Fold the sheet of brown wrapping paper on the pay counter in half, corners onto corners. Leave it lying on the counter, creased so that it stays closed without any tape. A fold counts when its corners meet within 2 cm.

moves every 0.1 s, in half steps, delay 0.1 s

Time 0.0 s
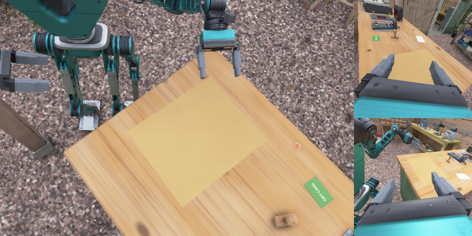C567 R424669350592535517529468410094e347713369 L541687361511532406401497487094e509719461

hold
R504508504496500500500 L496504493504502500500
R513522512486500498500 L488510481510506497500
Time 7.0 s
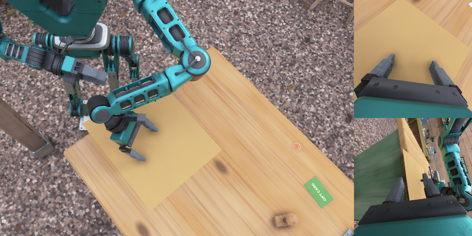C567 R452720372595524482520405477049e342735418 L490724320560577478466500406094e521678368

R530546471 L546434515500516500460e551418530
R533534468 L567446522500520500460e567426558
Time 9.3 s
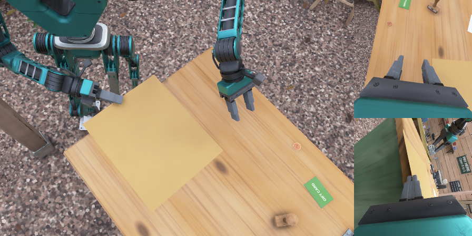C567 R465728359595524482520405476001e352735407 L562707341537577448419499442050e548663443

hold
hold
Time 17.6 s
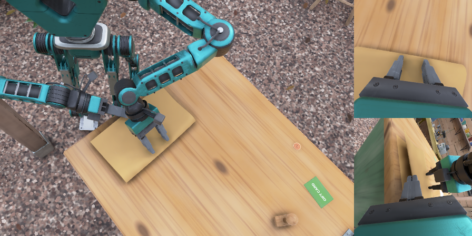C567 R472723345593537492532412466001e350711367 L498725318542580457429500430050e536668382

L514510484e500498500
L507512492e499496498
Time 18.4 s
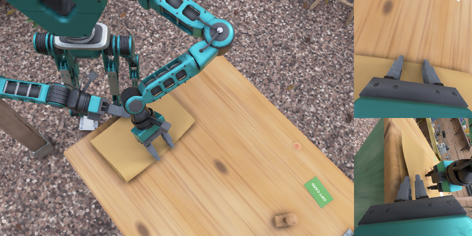C567 R472723345593537492532412466019e350711367 L501728315542580457429500430050e536668382

hold
hold
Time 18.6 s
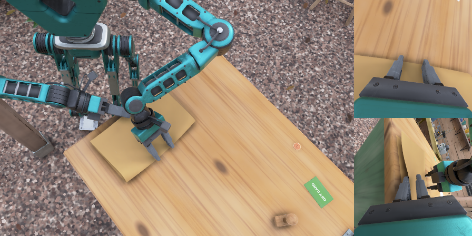C567 R472723345593537492532412466019e350711367 L501728315542579456429500430050e536668382

hold
hold
hold
R501502497
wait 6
R493500508505500506500
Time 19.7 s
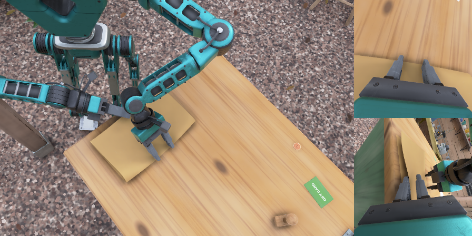C567 R472723345593537492532412466019e350711367 L501728315542579456429500430050e536668382

R486500521510500511500 L502508499
R480498535514500515500 L502490499
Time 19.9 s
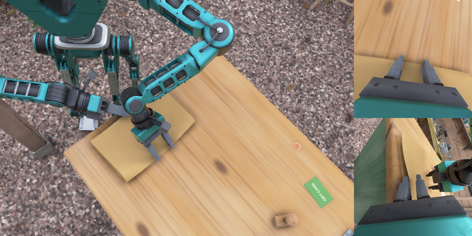C567 R470723347591541493536414463019e349711367 L501728315542580457428500430050e536668382

R476494550521500519500 L504466503
R474484560522500520500 L519446520
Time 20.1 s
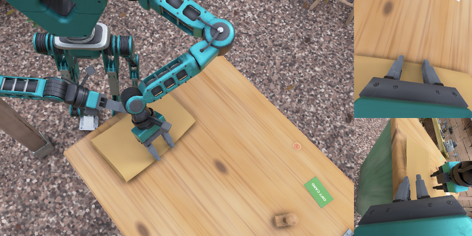C567 R468723352588547497542420457019e348711367 L502725315542580457428500430050e536667382

R479474564520500521530 L537444542
R486472556516500519500 L551462557
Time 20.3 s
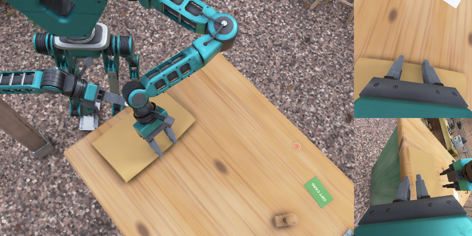C567 R465720359584554500548427451020e348710366 L506718319542580457428500430050e540664388

R492476542513500512500 L559480564
R497486524507498505500 L563496567
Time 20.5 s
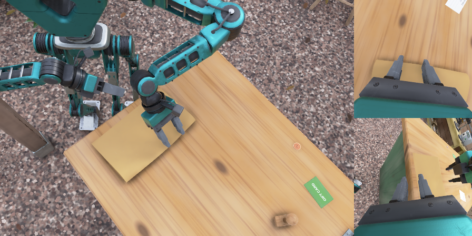C567 R464717364581558503551432447039e350708365 L512716327542580457428500430050e545664398

L557508561
L539536537
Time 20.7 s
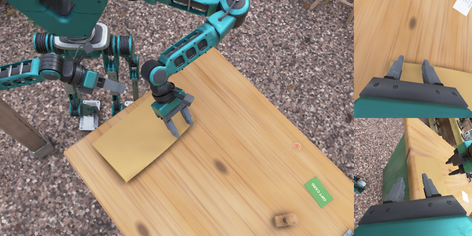C567 R464716365581559504552433447049e350708364 L519716333542580457428499430050e548663408

L515560508
L504560496
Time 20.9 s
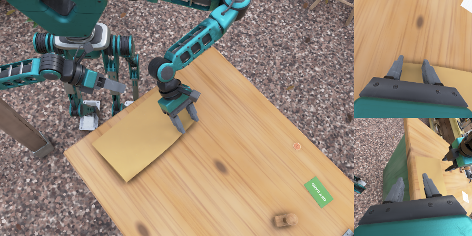C567 R464716365581559504552433447049e350708364 L521723335542580457428500430050e548664410

L503548496
L502526499
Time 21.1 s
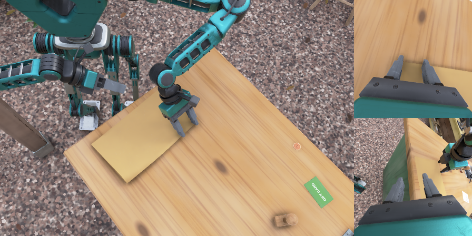C567 R464717365581559504552433447049e350708364 L521728334542580456428500430050e548666409

L501508502
L500490500
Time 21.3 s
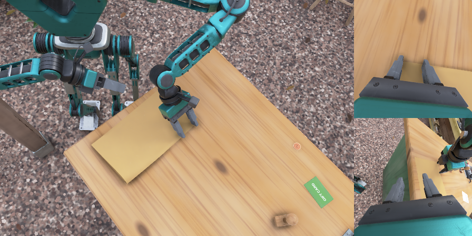C567 R464716366581559504552433447049e350708364 L521728334542579456428500430050e548666409

L496466497
L478446478
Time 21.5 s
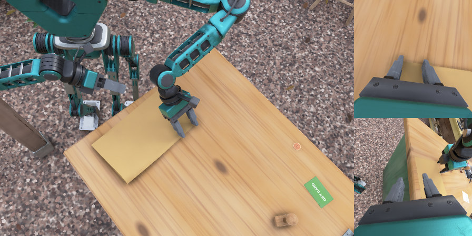C567 R464717365581559504552433447049e350708364 L521725334542580457428500430050e548665409

L453444456e484488437
L436462440e469488408
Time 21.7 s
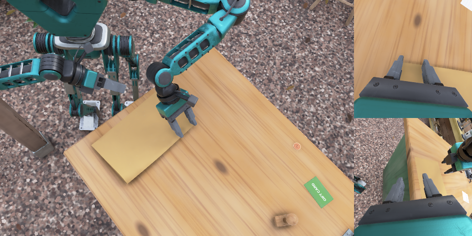C567 R464716365581559504552433447049e350708364 L516718329542580457428500430050e546664403

L427478431
L424492429
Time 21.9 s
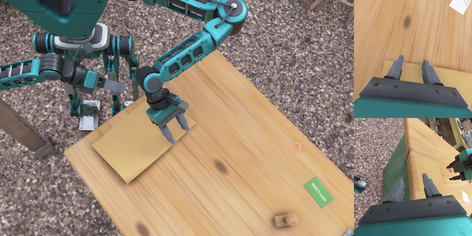C567 R464717365581559504552433447049e350708364 L508716322542580457428500430050e542663391

L424498429
L423500427
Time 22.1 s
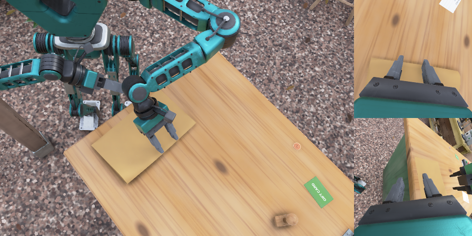C567 R464717365581559504552433447049e350708364 L500716314542580457429500430050e536664381

L423500427
L422502430497500499500e425502426
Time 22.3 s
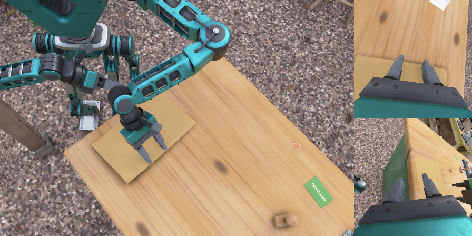C567 R464717365581559504552433447049e350708364 L491716306542580457429500430050e528664372

L428510433496500497500e426504437
L459536458e452512463
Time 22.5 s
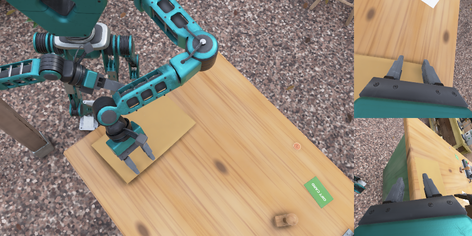C567 R464716365581559504552433447049e350708365 L483716298543579457429500430050e519665364

L491560482
L506560495
